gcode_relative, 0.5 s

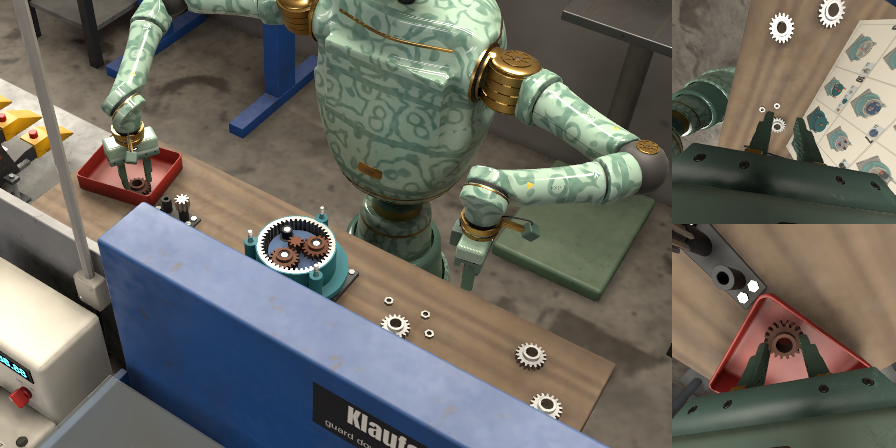R 398 -462 39, 1 1 -100, 86 -51 0, 42. L 387 349 217, 0 0 -100, 99 16 0, 29. Base. Camera 1424 693 1404, -60 -37 -71, -54 84 3

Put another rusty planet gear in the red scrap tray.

T1 G91 G1 X4.9 Y38.9 Z52.2 A-0.1 B0.3 C-5.2 S42.4
